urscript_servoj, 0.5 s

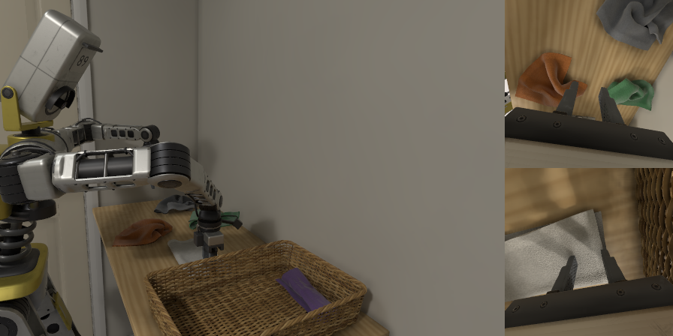R joints 100 25 -127 87 -78 58 54, 479 -140 27, 0 0 -100, 3 -100 0, 42. L joints 100 72 -97 115 89 -85 -44, 414 320 171, 14 0 -99, 99 7 14, 37. Torso joints 447. Base. Camera 181 -1028 532, 43 88 -21, 90 -43 4
servoj([1.7401, 0.4357, -2.2225, 1.5237, -1.3565, 1.0054, 0.9442]) # right
rq_move(157) # right
servoj([1.7477, 1.2612, -1.6847, 2.0013, 1.5477, -1.4909, -0.7642]) # left
rq_move(170) # left
set_torso([0.447])
set_base([0.000, 0.000, 0.0000])

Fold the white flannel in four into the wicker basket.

servoj([1.7230, 0.4230, -2.2237, 1.5083, -1.3619, 0.9964, 0.9461]) # right
servoj([1.7475, 1.2579, -1.6850, 1.9992, 1.5479, -1.4924, -0.7620]) # left
set_base([0.000, 0.000, 0.0002])
